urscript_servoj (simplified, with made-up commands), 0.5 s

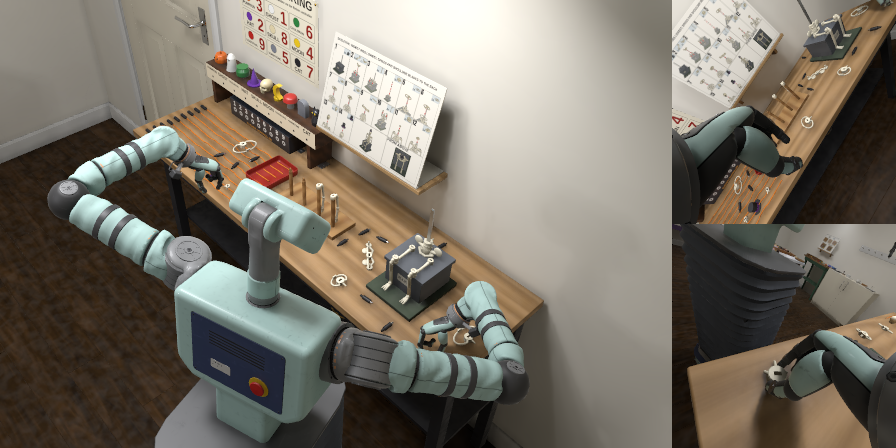R joints 46 67 -49 96 147 -104 -35, 370 -268 13, -37 -10 -92, -26 96 1, 12, tips 13 21 105, 13 55 106, 5 36 62. L joints 95 123 -85 114 143 -63 -13, 404 425 250, 0 -1 -100, -82 57 0, 14, tips 13 -21 105, 13 -58 106, 6 -37 62. Torso joints 210. Base. Camera -630 -553 1409, 64 36 -68, 50 -87 1
right: servoj([0.8005, 1.1609, -0.8524, 1.6716, 2.5683, -1.8178, -0.6093])
right: rq_move(216)
right: set_thumb([0.013, 0.021, 0.105])
right: set_index([0.013, 0.055, 0.106])
right: set_middle([0.005, 0.036, 0.062])
left: servoj([1.6611, 2.1450, -1.4889, 1.9943, 2.4938, -1.1000, -0.2259])
left: rq_move(211)
left: set_thumb([0.013, -0.021, 0.105])
left: set_index([0.013, -0.058, 0.106])
left: set_middle([0.006, -0.037, 0.062])
set_torso([0.210])
set_base([0.000, 0.000, 0.0000])

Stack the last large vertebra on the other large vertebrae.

right: rq_move(255)
right: set_thumb([0.013, 0.029, 0.103])
right: set_index([0.014, 0.046, 0.103])
right: set_middle([0.005, 0.036, 0.059])
left: set_middle([0.006, -0.037, 0.063])
